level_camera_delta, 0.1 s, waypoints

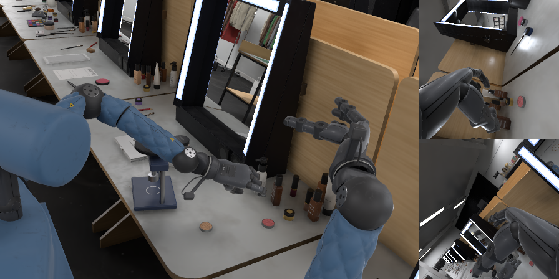R 210 305 697, -56 -4 83, 83 -3 56, 96, tips 17 -13 122, 29 106 123, 6 107 125, -18 107 121. L 171 701 1030, 57 71 42, -81 39 43, 30, tips 17 -15 108, 27 -78 109, 6 -44 74, -13 -41 67. Camera 822, 3 47 88, 100 -7 0

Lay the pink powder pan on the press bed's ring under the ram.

R500500501500500500500 L539539499518510514500t500500500i500500500m500500500r500501501
